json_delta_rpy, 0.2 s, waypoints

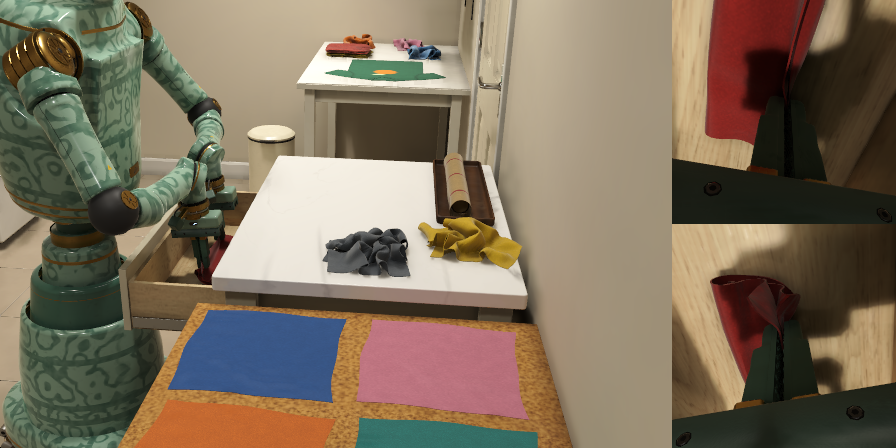R 326 -71 697, 10 1 -99, -99 0 -10, 3. L 323 97 694, 11 1 -99, -99 1 -11, 3. Base. Camera 764 -1635 1461, -8 92 -38, 100 9 2

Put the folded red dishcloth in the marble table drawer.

{"right": {"position": {"x": 0.0, "y": 0.0, "z": 0.1}, "grip": 0.00}, "left": {"position": {"x": -0.7, "y": -0.3, "z": -1.3}, "grip": 0.00}, "base": {"forward": 0.4, "left": -0.1, "turn_left": 0.0}}
